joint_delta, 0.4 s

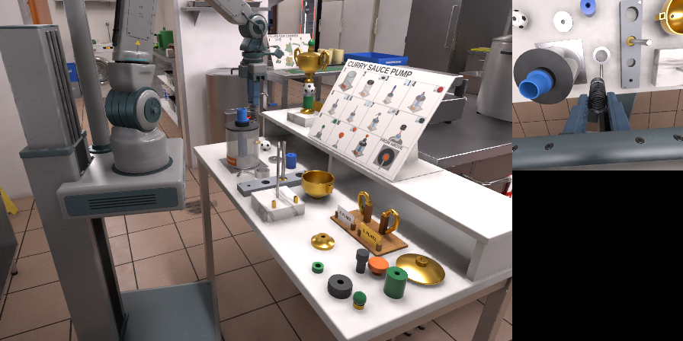R joints -58 9 -35 120 6 53 6, 408 167 271, 0 0 -100, 23 -97 0, 25. Torso joints 495. Base. Camera 211 -935 527, 17 90 -41, 98 -18 0

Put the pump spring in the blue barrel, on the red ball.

R442514550417498567616477 B500500500
